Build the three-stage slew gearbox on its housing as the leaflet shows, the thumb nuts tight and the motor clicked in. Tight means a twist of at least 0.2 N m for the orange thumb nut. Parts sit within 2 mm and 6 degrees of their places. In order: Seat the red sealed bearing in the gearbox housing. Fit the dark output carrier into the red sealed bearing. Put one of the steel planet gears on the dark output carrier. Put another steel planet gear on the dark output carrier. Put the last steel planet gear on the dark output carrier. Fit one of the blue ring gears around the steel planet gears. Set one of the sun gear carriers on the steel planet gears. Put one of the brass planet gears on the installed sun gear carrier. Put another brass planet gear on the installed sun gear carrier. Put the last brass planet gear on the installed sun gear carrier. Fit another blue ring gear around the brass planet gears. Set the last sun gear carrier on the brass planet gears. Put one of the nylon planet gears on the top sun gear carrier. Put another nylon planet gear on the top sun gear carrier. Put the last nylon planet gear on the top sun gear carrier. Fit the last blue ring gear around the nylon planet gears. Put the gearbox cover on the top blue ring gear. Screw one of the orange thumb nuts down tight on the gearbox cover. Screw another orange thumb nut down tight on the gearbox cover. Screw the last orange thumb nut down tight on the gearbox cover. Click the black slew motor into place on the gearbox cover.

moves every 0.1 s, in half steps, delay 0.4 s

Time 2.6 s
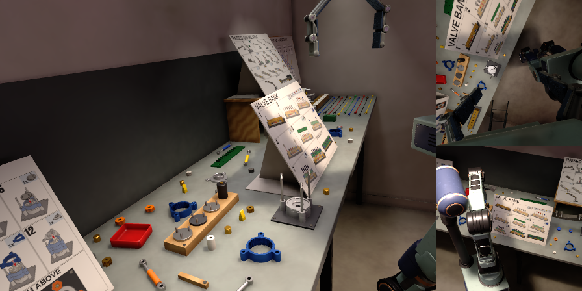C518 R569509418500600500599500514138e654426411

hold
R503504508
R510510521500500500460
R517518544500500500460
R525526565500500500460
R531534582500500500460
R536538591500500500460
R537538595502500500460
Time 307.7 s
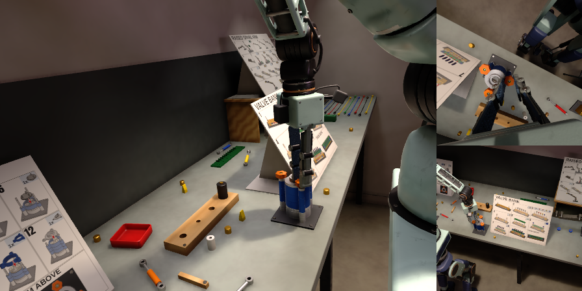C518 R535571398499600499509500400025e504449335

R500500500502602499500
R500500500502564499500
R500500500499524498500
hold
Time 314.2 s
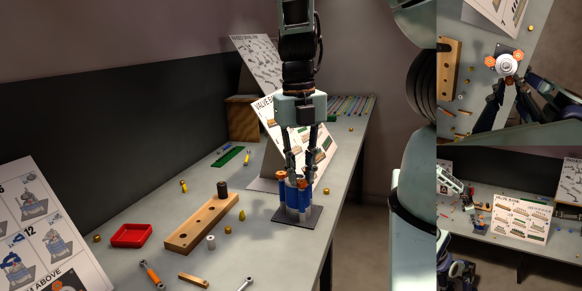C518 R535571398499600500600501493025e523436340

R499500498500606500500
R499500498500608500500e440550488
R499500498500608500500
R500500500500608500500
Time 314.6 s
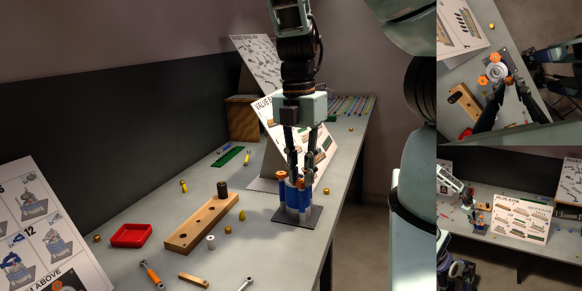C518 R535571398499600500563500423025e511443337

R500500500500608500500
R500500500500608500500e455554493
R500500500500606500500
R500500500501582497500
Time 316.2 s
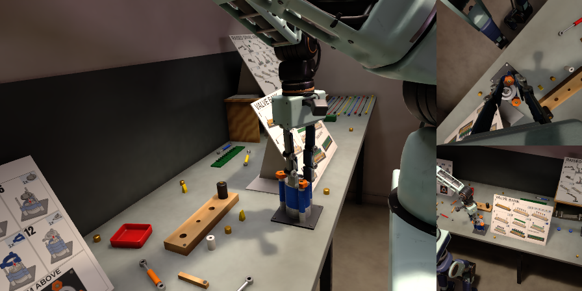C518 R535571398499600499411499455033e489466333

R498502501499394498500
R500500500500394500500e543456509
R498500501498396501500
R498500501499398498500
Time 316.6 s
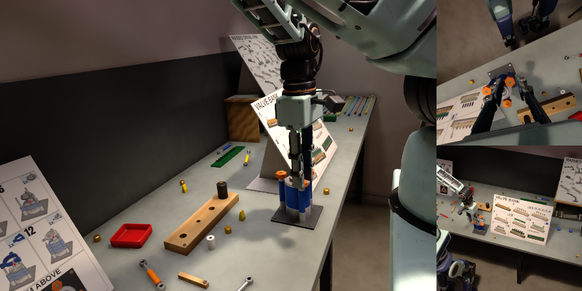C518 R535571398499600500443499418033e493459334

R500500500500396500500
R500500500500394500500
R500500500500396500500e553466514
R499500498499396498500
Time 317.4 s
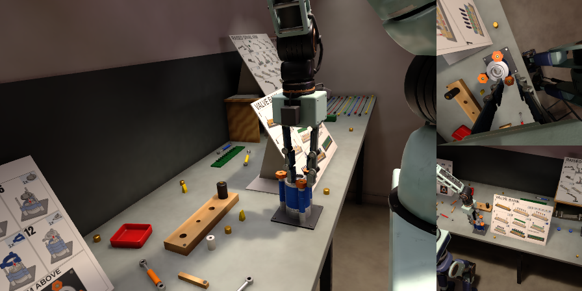C518 R535571398499600500582501443033e515440338

R500498500500398500500
R500500500499398498500
R500500500499398498500e526492512
R499500498500396500500
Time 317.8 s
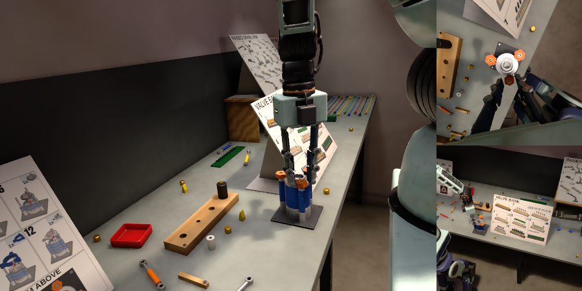C518 R535571398499600499598501518033e526435341

R500500500500396500500
R500500500500396500500
R500500500500396500500
R500500500500396500500e516496507
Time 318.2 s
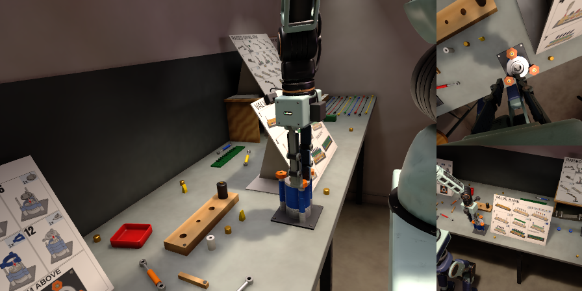C518 R535571398500600499558501582033e534432344

R500500500500396500500
R500500500500402500500
R502500499500424500500
R500500500500448500500
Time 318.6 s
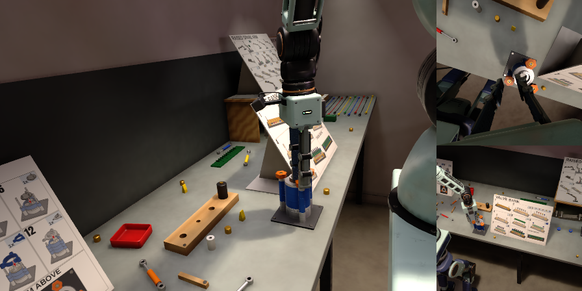C518 R535571398499600499484500599033e541431346

R499500498500470500500
R500500500500486500500
hold
hold
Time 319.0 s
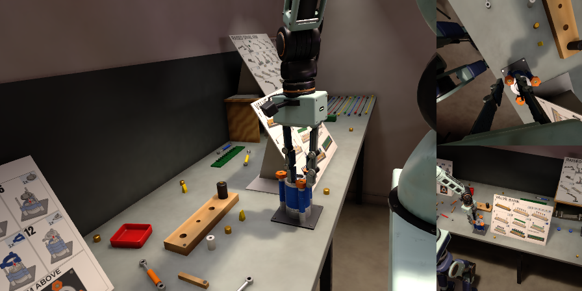C518 R536571398499600499424500565033e544430347

hold
R500500500500500500477
hold
hold
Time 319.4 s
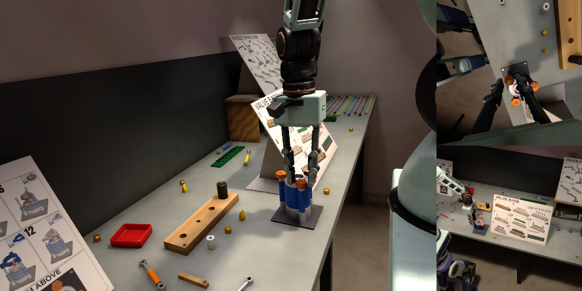C518 R536571398499600499415500553033e545430347

hold
hold
hold
R500500500500524500500
R500500500500566500500
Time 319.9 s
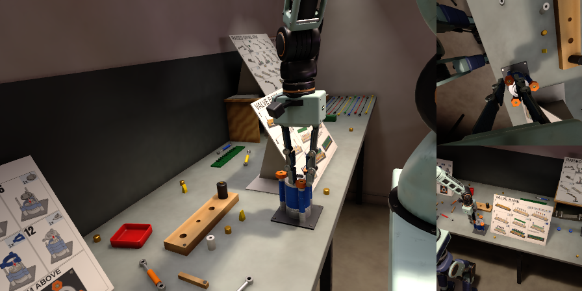C518 R536571398499600499415500553025e545430347

R500500500500594500500e481504493
R500500500500602500500
R500500500500604500500
R500500500500604500500
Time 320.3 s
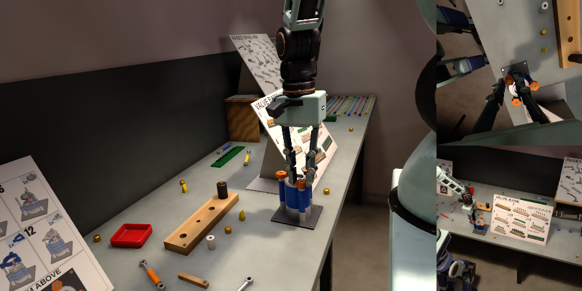C518 R536571398499600499419500559025e544430347

R500500500500604500500
R502500499500604500500e470506490
R502500499500604500500
R502500499500604500500
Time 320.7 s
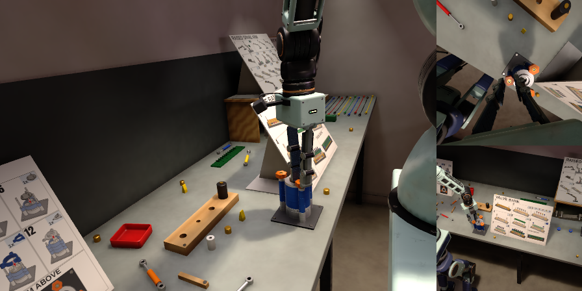C518 R535571398499600499479500598025e540431346

R502500499500602500500
R502500499500602500500e459514488
R502500499500604500500
R502500499500604500500
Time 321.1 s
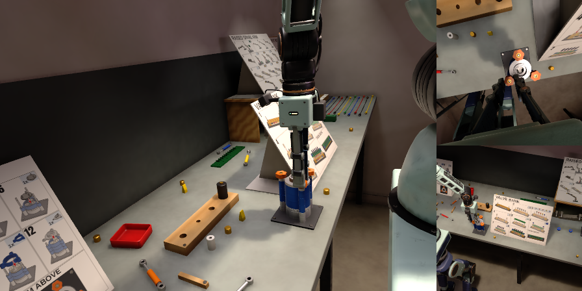C518 R535571398499600499555501584025e535432344

R502500499500604500500
R500500500500604500500e443526484
R500498500500604500500
R499498498500604500500
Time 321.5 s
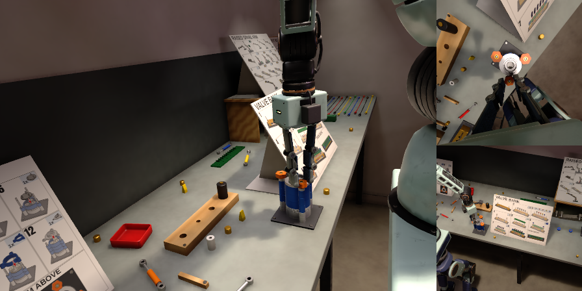C518 R535571398499600500598501522025e527435341

R499500498500604500500
R499500498500604500500e439542486
R499500498500604500500
R499500498500604500500
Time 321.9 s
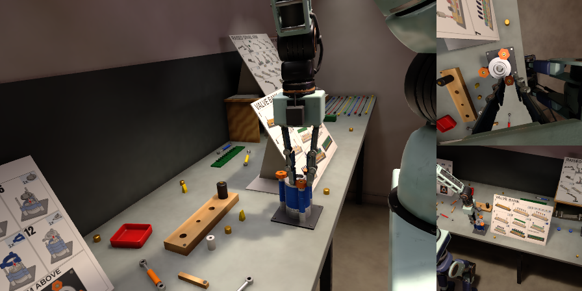C518 R535571398499600500585501447025e516440338

R499500498500606500500
R500500500500604500500e449552490
R500500500499604498500
R502500499500604500500
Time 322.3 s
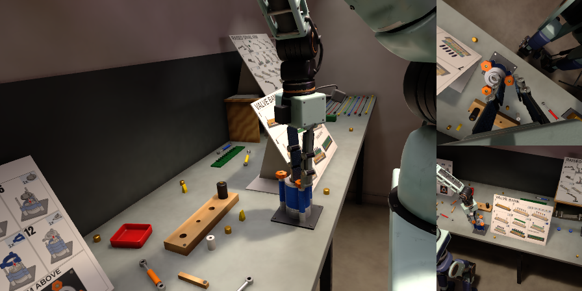C518 R535571398499600500523500403025e504448336

R502500499502592499500
R501500497502568499500
R499502498500544500500
R500502500500522500500
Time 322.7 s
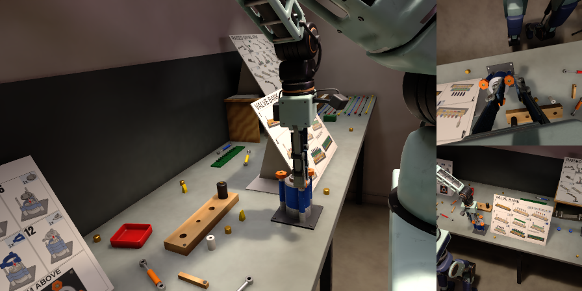C518 R535571398499600499448499414025e494459334

R500502500500510500500
hold
hold
R500500500500500500510
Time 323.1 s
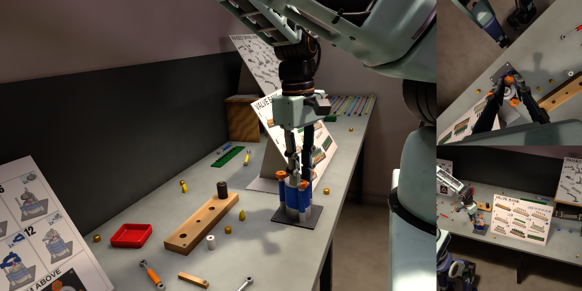C518 R535571398499600500413499451025e489465333

R500500500500500500508
hold
hold
hold
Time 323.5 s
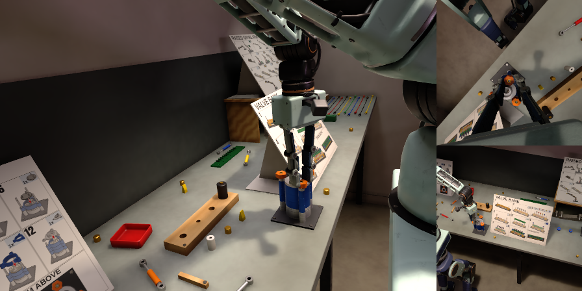C518 R535571398499600500411499455025e489465333

hold
R500486500
R497470502500494500506
R481464512500474500500e508488486
R464468525500452500500
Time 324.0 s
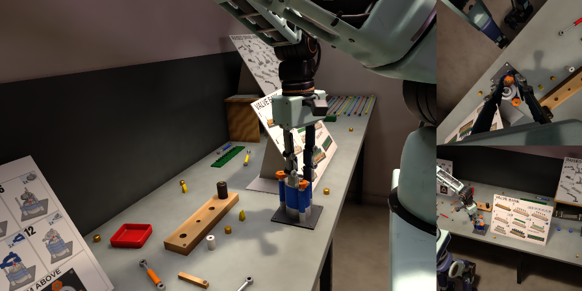C518 R535571398499600500411499455033e489465333

R453482534499438498500
R451494535499432498500
R455502533500432500500
R456504532499430503500e513486518
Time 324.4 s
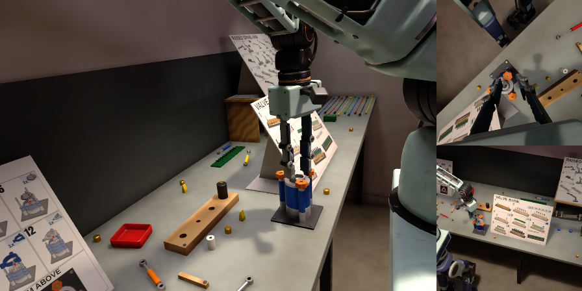C518 R533565400499600500417499444039e490463330

R460506530501430502500
R461506529501432502500
R462506526501430502500
R463508528500430500500
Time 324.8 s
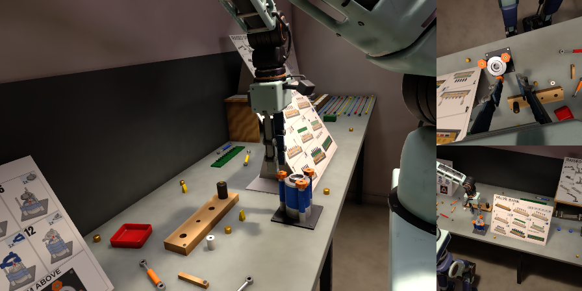C518 R522564407500600500455499411039e493459331

R462510526500430500500e508496524
R462508526500432500500e506498525
R462508526501430502500e509496525
R465510527501430502500e508498528
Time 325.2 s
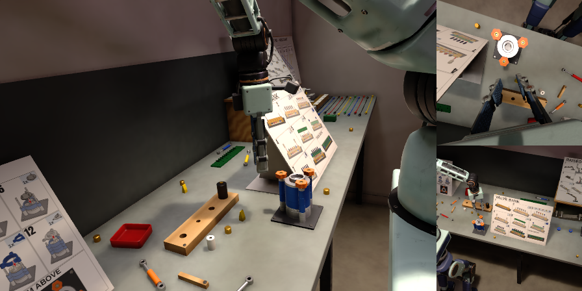C518 R514565413499600499506500400039e496457336

R465512527500432500500
R460514527500430500500
R459516528500432500500
R458518531501432502500
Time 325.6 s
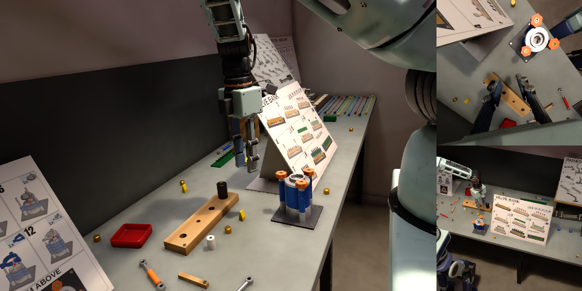C518 R506567419499600499556500417039e497456342

R456526532501434502500e495520534
R460532530500438500500e491526534
R469530519500456500500e493522526
R483524511501474502500
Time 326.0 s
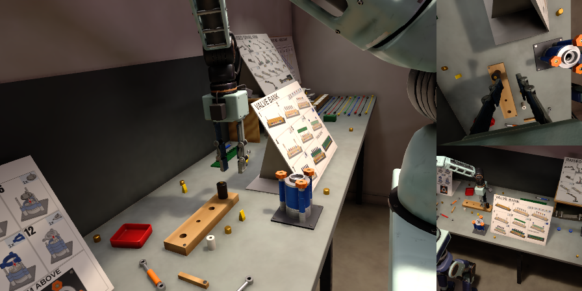C518 R498570425500600499590500456039e498457348

R495516503501486502500
R498506501
hold
R500500500
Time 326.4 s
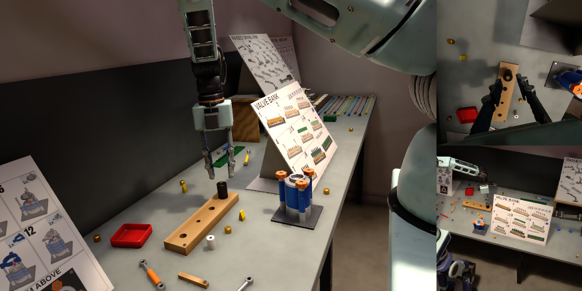C518 R490576430500600499600500494039e497462355

hold
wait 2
R500508500
R501518502
R501526502
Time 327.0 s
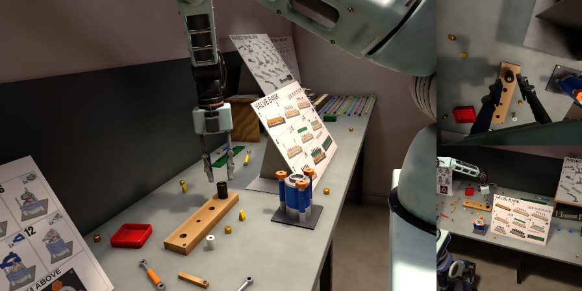C518 R490578431499600499600501497039e496463356

R500528500
R501522497
R500516500
hold
hold
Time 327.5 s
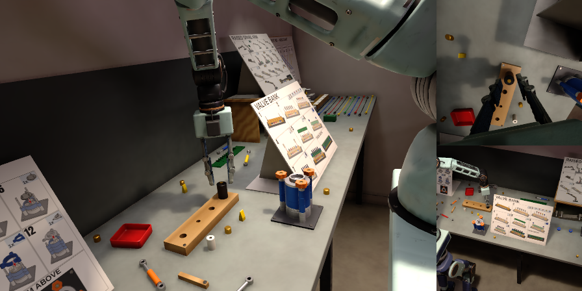C518 R490581431499600499600501497039e496464358

R500500500500500500461
hold
hold
hold
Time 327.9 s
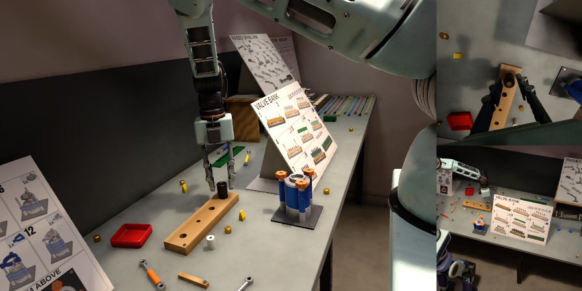C518 R490585431499600499600501497039e495466359

hold
hold
hold
hold
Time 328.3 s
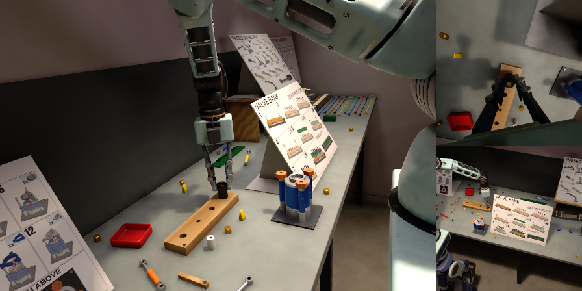C518 R490585431499600499600501497027e495466359

R502484499
R502464499
R507436496
R518418491e523456469
R541414479e533446463
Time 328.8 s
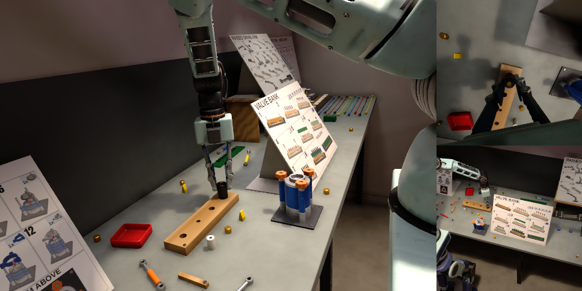C518 R490585431500600499600500497027e495466359

R563424468e544440461
R577438461e552438463
R587448458e555442463
R592458455e559446466
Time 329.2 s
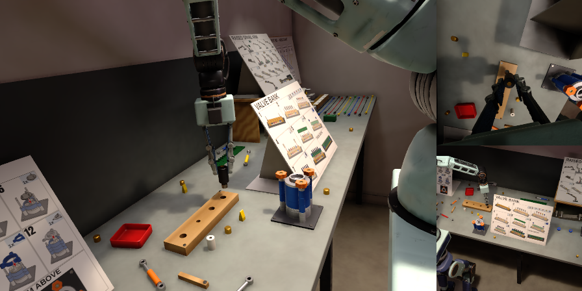C518 R493570429499600500600501497027e499459354

R594466453e562452466
R597472451e567456468
R595480452e566460470
R580500462e549474484
